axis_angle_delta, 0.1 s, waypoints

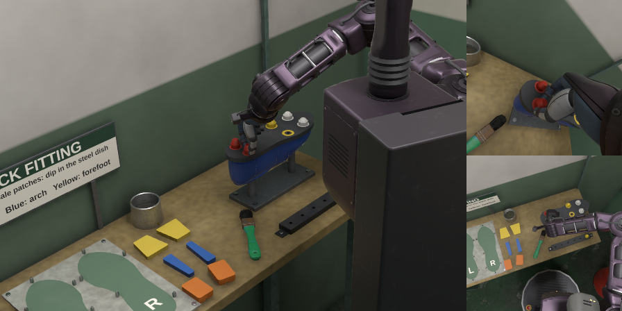R 469 81 160, -1 0 -100, 100 5 -1, 9, tips 14 25 104, 13 55 105, 6 38 53, -9 35 48, -18 35 43. Base. Camera -838 569 959, 82 -28 -50, -35 -93 -5

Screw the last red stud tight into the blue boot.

position: 0.0 0.0 0.0; rotation: 0.00 -0.01 -1.00 39.1; gripper: 0.0; thumb: 0.0 1.0 -0.3; index: 0.2 -1.1 -0.3; middle: 0.0 0.0 0.0; ring: 0.0 0.0 0.0; little: 0.0 0.0 0.0
